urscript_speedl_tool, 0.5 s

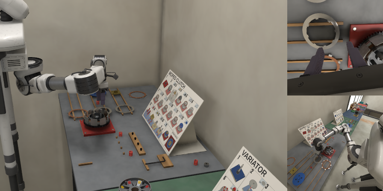R -211 809 1771, 0 100 -1, 47 -1 -88, 50. Base. Camera 903, 1 40 92, 100 -3 0

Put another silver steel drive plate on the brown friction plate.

speedl(in_tool([0.036, -0.064, 0.098, 0.00, 0.01, 0.05]), a=5)
rq_move(140)
set_base([0.000, 0.000, 0.000])
